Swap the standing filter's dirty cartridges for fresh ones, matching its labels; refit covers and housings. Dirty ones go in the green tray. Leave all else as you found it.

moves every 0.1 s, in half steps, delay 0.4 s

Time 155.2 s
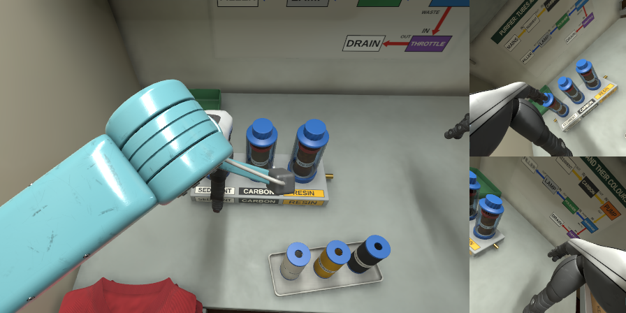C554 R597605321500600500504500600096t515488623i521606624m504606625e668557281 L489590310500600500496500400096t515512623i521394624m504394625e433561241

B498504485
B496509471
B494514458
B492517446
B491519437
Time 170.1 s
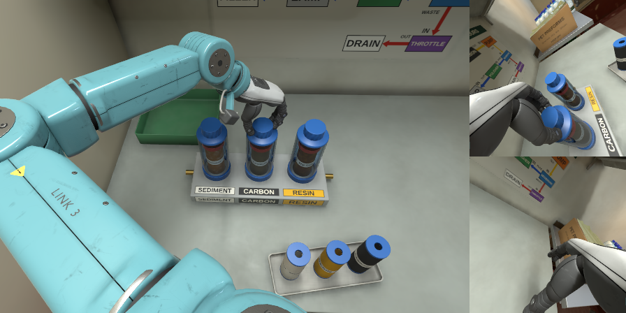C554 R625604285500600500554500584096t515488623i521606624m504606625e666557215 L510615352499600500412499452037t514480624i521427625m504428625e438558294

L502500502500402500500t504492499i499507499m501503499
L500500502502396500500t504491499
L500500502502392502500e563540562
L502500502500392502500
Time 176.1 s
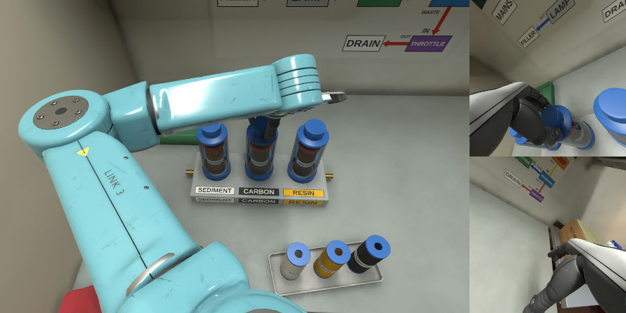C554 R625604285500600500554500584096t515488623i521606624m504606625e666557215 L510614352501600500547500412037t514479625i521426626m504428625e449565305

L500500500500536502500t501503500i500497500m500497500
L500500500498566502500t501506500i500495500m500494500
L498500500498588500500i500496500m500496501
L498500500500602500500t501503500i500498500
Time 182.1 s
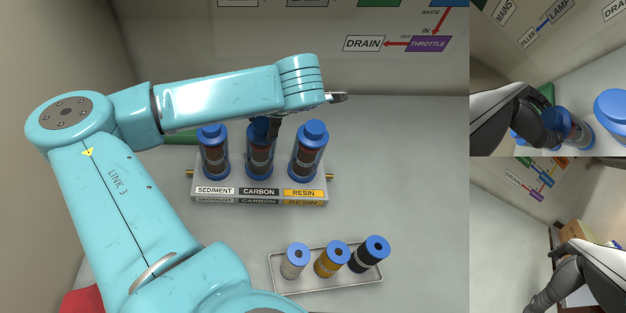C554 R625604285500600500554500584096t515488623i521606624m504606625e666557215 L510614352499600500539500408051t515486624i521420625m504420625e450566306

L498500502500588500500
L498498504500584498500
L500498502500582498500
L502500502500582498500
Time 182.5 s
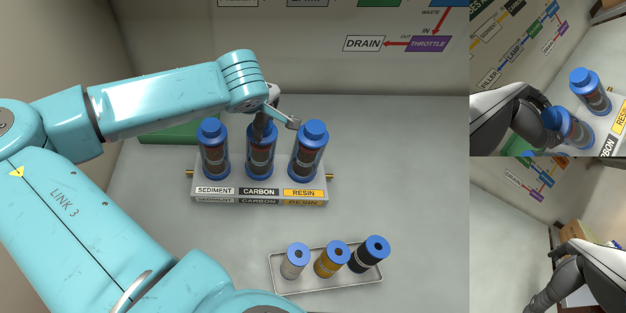C554 R625604285500600500554500584096t515488623i521606624m504606625e666557215 L510614352499600500455499411051t515486624i521420625m504420625e438558294

L502500500500586500500
L500500500500594500500
L500500498500602500500e556530555
L502500498500608500500
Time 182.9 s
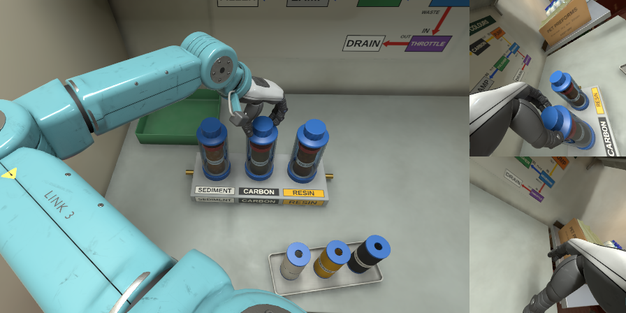C554 R625604285500600500554500584096t515488623i521606624m504606625e666557215 L509614352499600500416499446051t515486624i521420625m504420625e437557292

L502500500502608500500
L500502500500608500500e589518560
L500500500500604502500t500496500i500503500m500503500
L500498500502588502500t500494500i500505500m500505500
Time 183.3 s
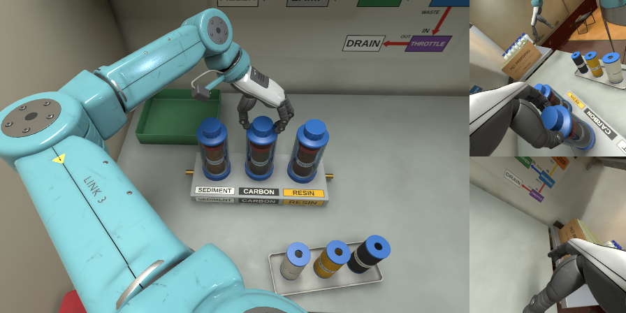C554 R625604285500600500554500584096t515488623i521606624m504606625e666557215 L510614352500600500402500521051t515486624i521420625m504420625e445563301

L500500500501568504500i500505500m500505500
L498500500501538504500t500496500i500505500m500505500
L500502500500508502500t501497500m500501500
L500502500500474500500t501484497i500510498m500504499
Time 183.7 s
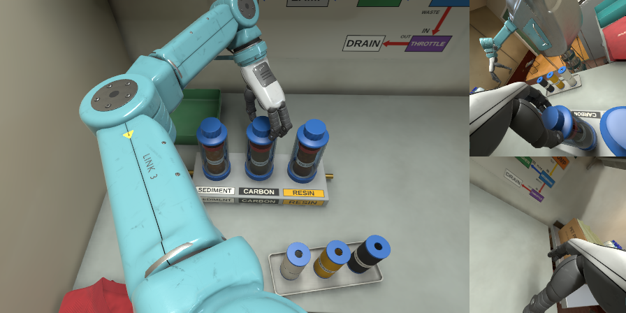C554 R625605285500600500554500584096t515488623i521606624m504606625e666557215 L510614352502600500437501578050t515485624i521420625m504421625e463567314

L500500500500442500500t502473493i499516496m500507498
L498500500500416500500t503472492i499516495m500507497
L500500498500400500500t504474493i499517496m500508498
L500498498500394500500t504478495i499514497m500506499
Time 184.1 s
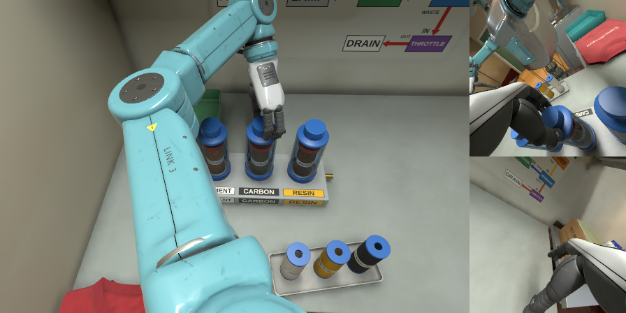C554 R625604285500600500554500584096t515488623i521606624m504606625e666557215 L510614352500600500462500592039t515481624i521426626m504427625e470567317

L500498498500394500500t504481496i499512498m500505499
L500500498500392498500t504484497i499510498m500503499
L500500498500394498500t504488498i500507499m501502500
L500500498500404498500t503491499i500505499m501501500
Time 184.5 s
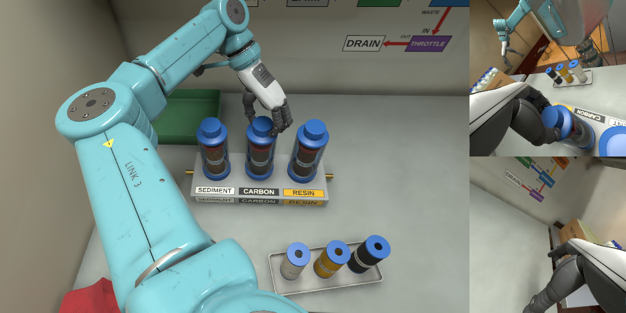C554 R625604285500600500554500584096t515488623i521606624m504606625e666557215 L510614352499600500414499552035t513479624i521428625m504429624e457567310

L502500498500414498500t503494499i500504499m500501500
L502500498500418500500t503495500i499503500m500501500
L502500498500418500500t504496500m500500499
L502500498500418500500t504493499i499505499
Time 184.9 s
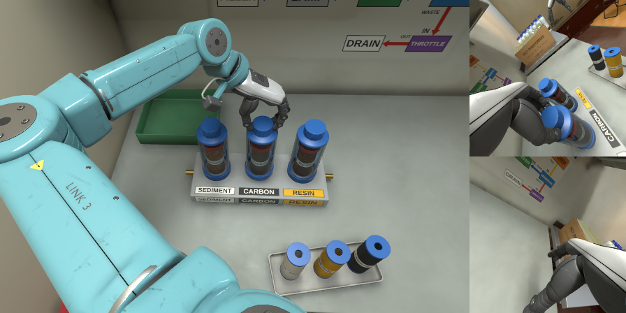C554 R625604285500600500554500584096t515488623i521606624m504606625e666557215 L509614352499600500401499486036t514479624i521427625m504429625e441560297

L502502498500412500500t504494499i500504499m500501500
L502500498502406500500t503493499i500505499
L504500500502400500500t503491499i500507499m500503500
L504500500502394500500t504489498i500509499m500504499e551538557
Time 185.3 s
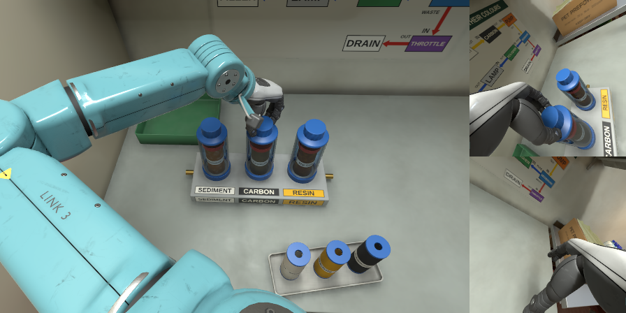C554 R625604285500600500554500584096t515488623i521606624m504606625e666557215 L509614352499600499428499431038t514480625i521426626m504428625e436556292

L502500500502392500500i500508499
L504500500502394502500t503491498i500506499m500503499
L504500500500404502500t501496500i500503500m500501500
L504500500500422502500t499500500i500499500m500499500e567524543
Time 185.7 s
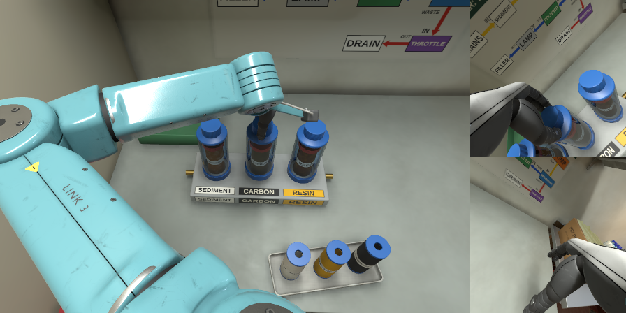C554 R625604285500600500554500584096t515488623i521606624m504606625e666557215 L509614352500600499487499401037t514479624i521426625m504428625e440560296

L502500500500450502500t500501500i500499500m500499500
L502500500500478502500t501502500i500498500m500498500
L500500500500512502500t501502500i500498500m500498500
L500498500500546502500t501504500i500496500m500496500
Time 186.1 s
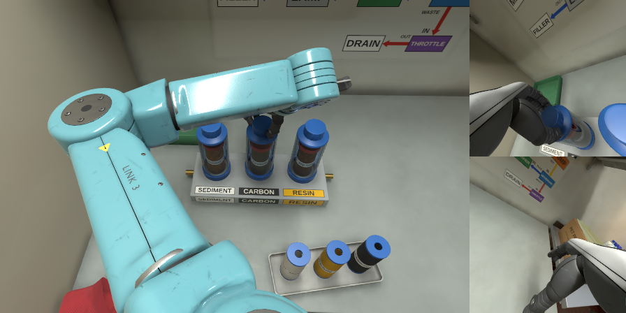C554 R625604285500600500554500584096t515488623i521606624m504606625e666557215 L510614352501600500564499423038t514480624i521426626m504428625e455568309

L500500500500574500500t501505500i500495500m500495500
L500500500500594500500i500497500
L498500500500604500500
L498498500500608500500
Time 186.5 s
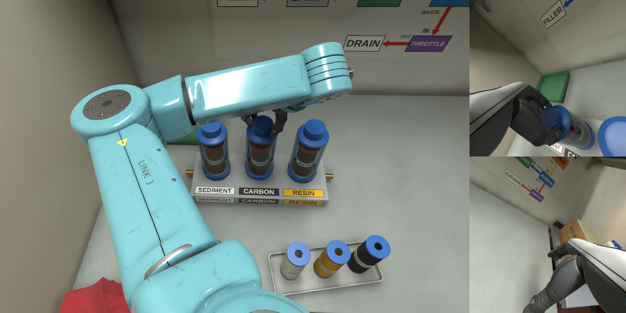C554 R625604285500600500554500584096t515488623i521606624m504606625e666557215 L510614352500600500569500427042t514482624i522424626m504425625e459569311

L498498500500604498500
L500500500500600498500
L500500500500596498500
L500500502500588498500
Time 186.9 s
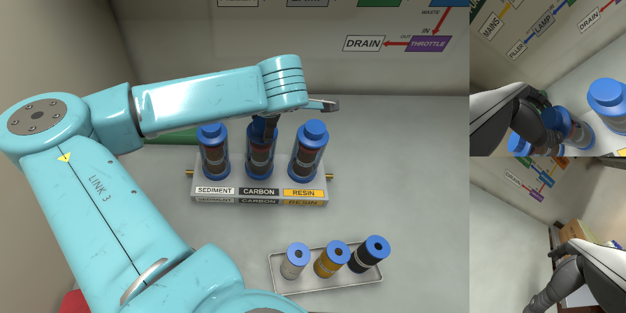C554 R625604285500600500554500584096t515488623i521606624m504606625e666557215 L510614352499600500507500400051t515486624i522420626m504420625e445563302

L498498504500582498500
L498498504500584500500
L500500502500586500500
L502500500500590500500
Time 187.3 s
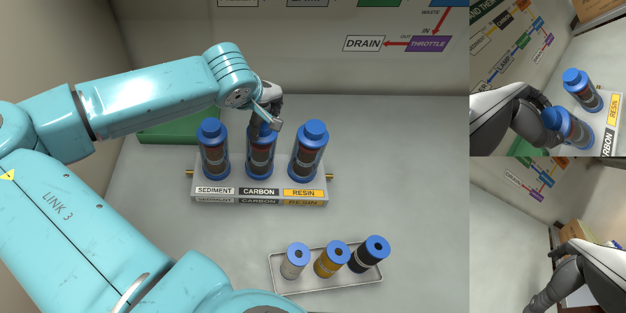C554 R625604285500600500554500584096t515488623i521606624m504606625e666557215 L510614352499600500439499421051t515486624i522420626m504420625e436557292

L502500498500598500500e544524550
L502500498500606500500
L502498500500608500500
L500502500500608500500
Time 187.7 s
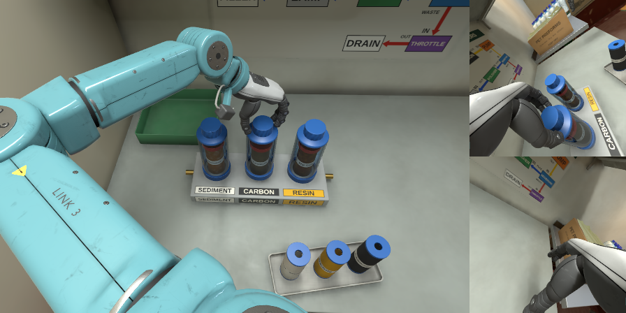C554 R625604285500600500554500584096t515488623i521606624m504606625e666557215 L509614352499600500404499471051t515486624i522420626m504420625e438558294

L500502500500608500500
L500502500500600502500t501494500i500505500m501505500
L500500500502582502500t501488500i500511500m501511500
L500500500502558502500t501494500i499503500m500502500
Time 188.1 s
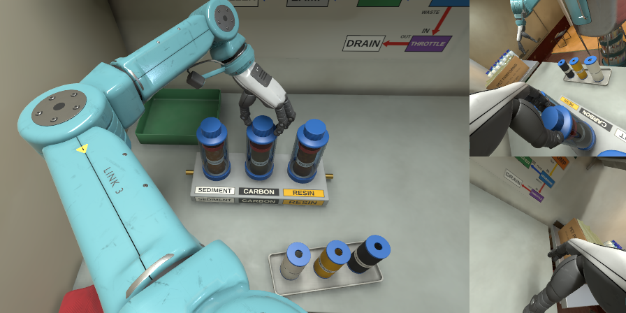C554 R625604285500600500554500584096t515488623i521606624m504606625e666557215 L510613352500600500411500545051t515486624i522420626m504420625e450564306

L500500500500528502500t501482496i499511497m500504498
L500500500500508502500t502466489i499521494m500508497
Lt504455481i499529490m500514496
Lt503457481
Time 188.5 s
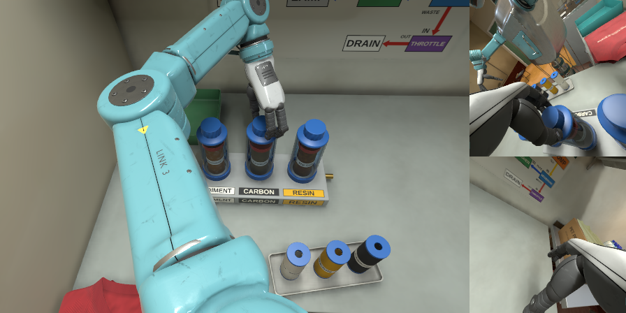C554 R625604285500600500554500584096t515488623i521606624m504606625e666557215 L510613352501600500458501591039t516481625i522426626m504427625e467567316

L502500496502490502500t504455480i499532489m501515496
L502500496500468502500t503457480i499531489e473492489
L502498498500444500500t503459483i499528491m501513496
L502498498500424500500t503462486i499524493m501511497
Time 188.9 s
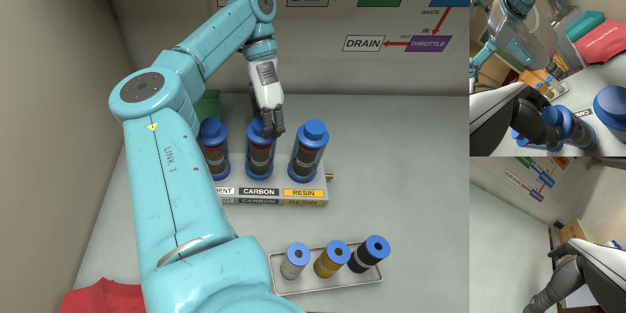C554 R625604285500600500554500584096t515488623i521606624m504606625e666557215 L510613353501600500465501594035t516477624i521427625m503428624e470567317

L502498498500412500500t502467488i500521494m501509497
L502496500500408498500t501473492i500517496m501507498
L502496500500408498500t501477494i500514497m501505499
L502494500500408500500t501481496i499512498m500504499
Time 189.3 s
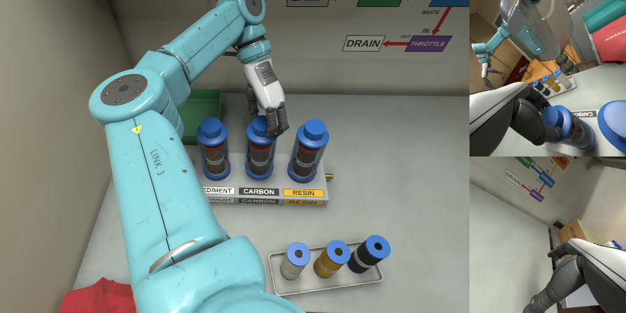C554 R625604285500600500554500584096t515488623i521606624m504606625e666557215 L509613352500600500440500580035t515478624i520427625m504429625e465566315

L500496500500414500500t502479495i499513497m500506498
L498496500500430498500t503474493i499517496m500508498
L498496500500452498500t504470490i499520494m501510497
L500498500500476498500t504468489i499522494
